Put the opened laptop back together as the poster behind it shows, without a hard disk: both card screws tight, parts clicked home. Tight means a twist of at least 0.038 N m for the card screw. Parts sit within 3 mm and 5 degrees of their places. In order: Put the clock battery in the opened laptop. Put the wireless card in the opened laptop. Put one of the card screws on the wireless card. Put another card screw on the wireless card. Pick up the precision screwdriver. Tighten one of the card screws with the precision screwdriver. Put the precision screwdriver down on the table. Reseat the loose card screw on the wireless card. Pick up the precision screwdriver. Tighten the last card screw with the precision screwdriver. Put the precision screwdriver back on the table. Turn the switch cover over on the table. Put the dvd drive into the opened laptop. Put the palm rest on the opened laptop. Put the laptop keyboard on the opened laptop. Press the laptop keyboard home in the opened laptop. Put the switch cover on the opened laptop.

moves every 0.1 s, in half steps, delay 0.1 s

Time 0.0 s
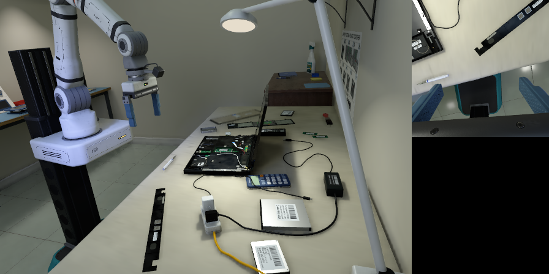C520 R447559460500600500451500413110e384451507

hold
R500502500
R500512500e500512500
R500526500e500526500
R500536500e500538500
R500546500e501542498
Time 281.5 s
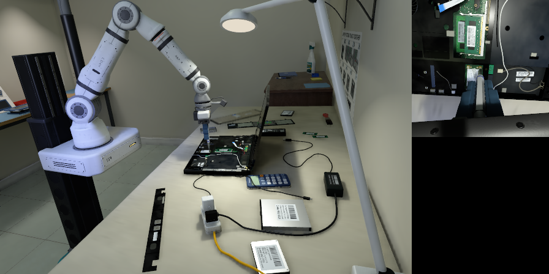C520 R492604526501600499470499405012e432475523

R503512508504622500500
R506512507503622499500
R507512505503622499500
R507512503503624499500
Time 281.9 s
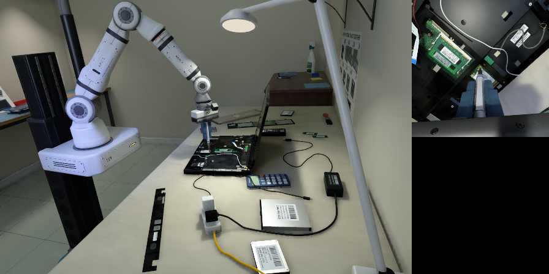C520 R493604527500600499407500463012e432476523

R508512501503624499500
R506512500503622499500
R507512498503622499500
R505512498501624498500
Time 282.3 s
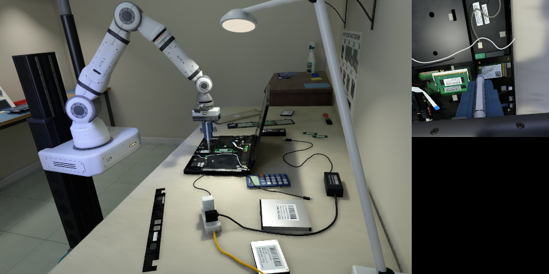C520 R495604527500600500413500549012e433476523

R503512497501624498500
R504512495501614498500
R501512496503574499500
hold
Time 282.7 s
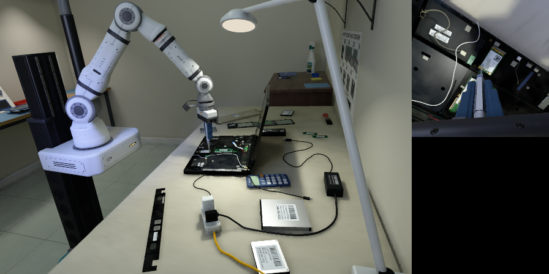C520 R495604526500600500467500594012e433476523

R500512500500506500500
hold
hold
R500504500
R500498500500494500500
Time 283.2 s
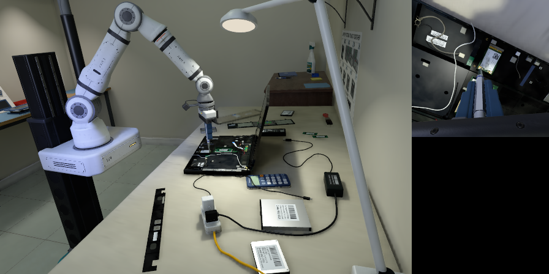C520 R495604526500600500472500596012e433477523

R499496504500452500500
R498496506500406500500
R496498505500384500500
R497500503500380500500
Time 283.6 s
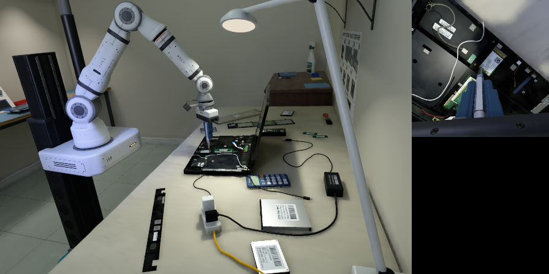C520 R495603527500600500440500580012e432476523

R495500502500380500500
R493500502500380500500
R493500502500380500500
R494500500500380500500
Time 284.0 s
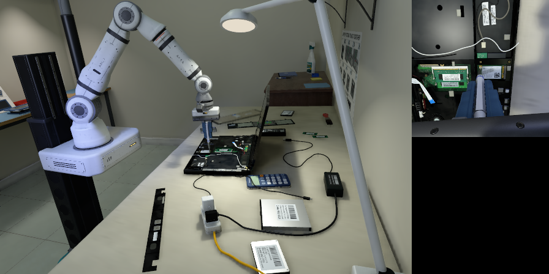C520 R494603527500600500400500504012e432476523

R494500498500378500500
R495500496498378499500
R495500496498380499500
R496500494499380502500
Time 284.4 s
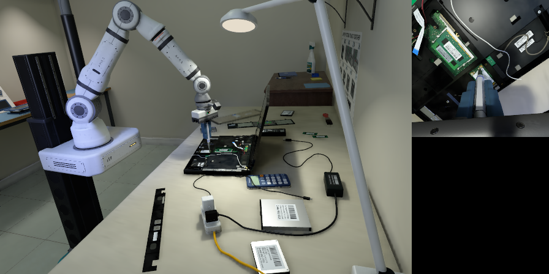C520 R493603527501600500434500425012e431475523

R498500493499380502500
R500500494500380500500
R500498496498380499500
R500498494498378499500
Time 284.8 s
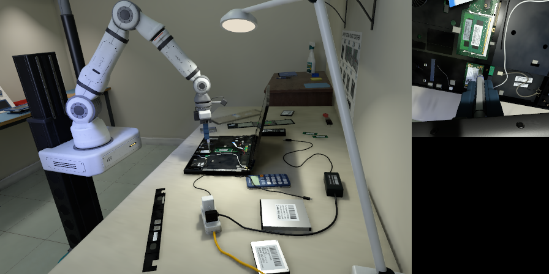C520 R492603526500600500517500401012e431475522

R502500494500378500500
R504500495500380500500
R505500498498380499500
R507500498498380499500
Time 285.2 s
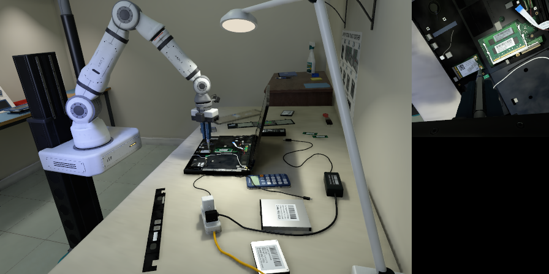C520 R493603524500600500588500452012e431475522

R506500500500378500500
R506500500500378500500
R506498502500380500500
R505498504500380500500
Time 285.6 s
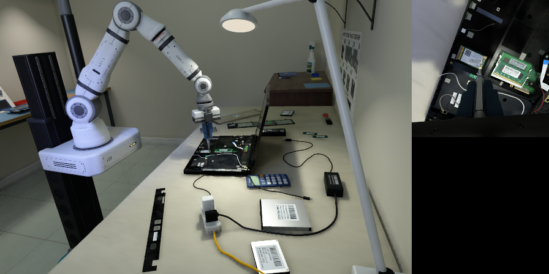C520 R494603524500600500592500538012e432476522

R504500506500380500500
R502500505498388499500
R501500503498428499500
R500502500
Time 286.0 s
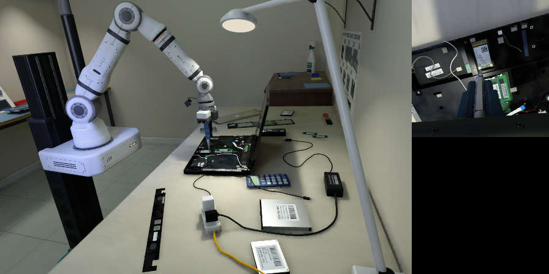C520 R495603525500600500531500595012e433476522

R500508500502496501500
R500512500502508501500
R499514497500550500500
R497514497500594500500
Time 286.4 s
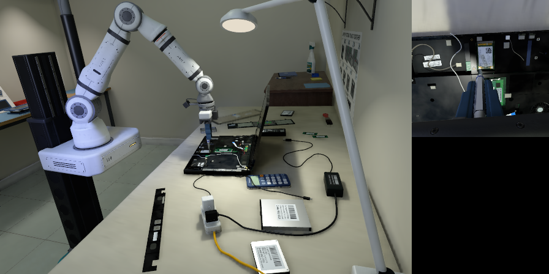C520 R495604525500600500521500598012e433476522

R495514496501618498500
R495514496501622498500
R494514498502622501500
R494514500502624501500
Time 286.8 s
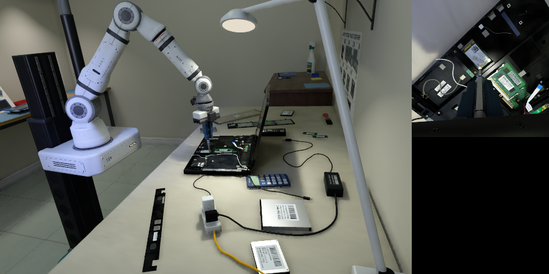C520 R495604524501600500583499556012e433476522

R493514502502624501500
R493512502502622501500
R492514503502622501500
R493514506502624501500
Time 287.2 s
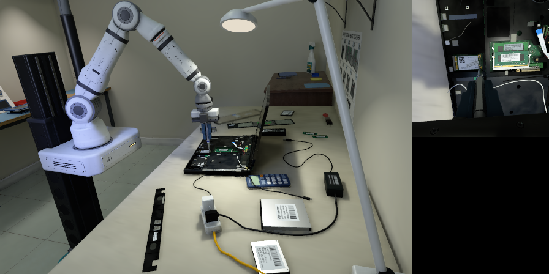C520 R493604524501600500596499470012e432476522

R495514507502624501500
R497512507502622501500
R497512507504622501500
R499512508504624501500
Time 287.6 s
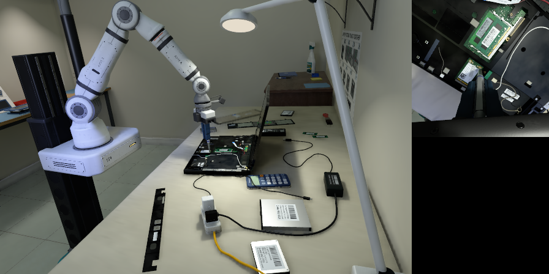C520 R492604525501600499537499407012e431475523

R501514509502624501500
R503514510502622501500
R503512508503622499500
R504512506504622500500
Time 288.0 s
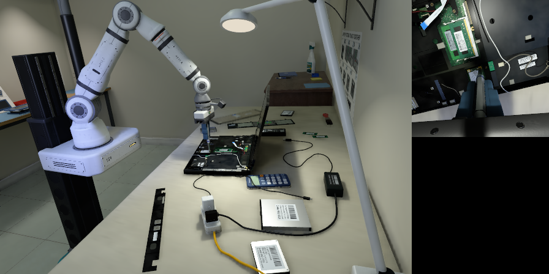C520 R493604527500600498441499419012e432476523

R505512504504622500500
R507512505503624499500
R507514503503624499500
R506514500503622499500
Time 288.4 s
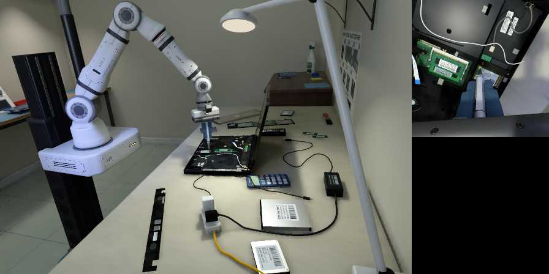C520 R494604527500600499400500496012e433476523

R507512498503622499500
R505512498503624499500
R503512497501624498500
R503512497501614498500
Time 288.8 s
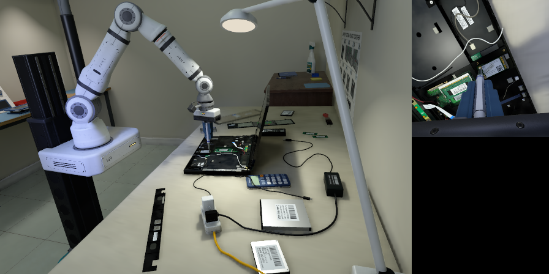C520 R495604527500600500426500567012e433476523

R503512497501574498500
hold
hold
hold
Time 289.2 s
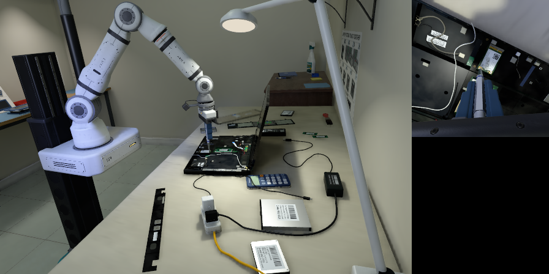C520 R495604526500600499472501596012e433477523

R500504500
R500498500500494500500
R499496502500452500500
R498496506500406500500
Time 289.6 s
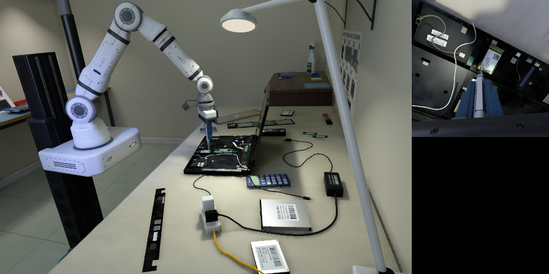C520 R495604526500600499466501594012e433476523

R496498505500384500500
R496500505500380500500
R494500504500380500500
R493500502500380500500
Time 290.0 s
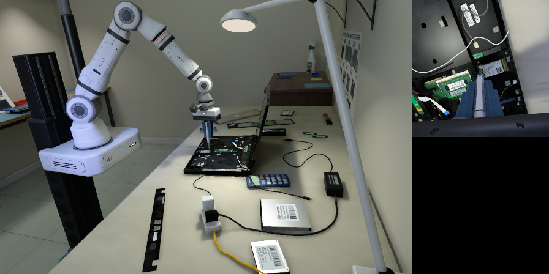C520 R495603527501600500407501537012e432476523

R494500500499380502500
R494500500499380502500
R494500498500380500500
R495500496500380500500
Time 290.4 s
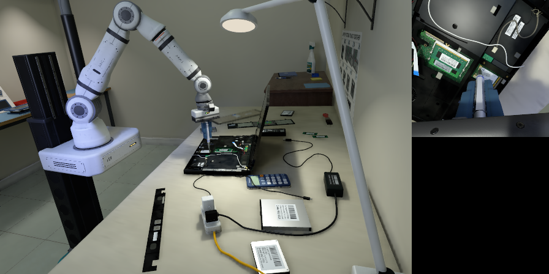C520 R493603527500600500413500451012e432475523

R496500494498378499500
R496500494498378499500
R498498495500380500500
R500500494500380500500
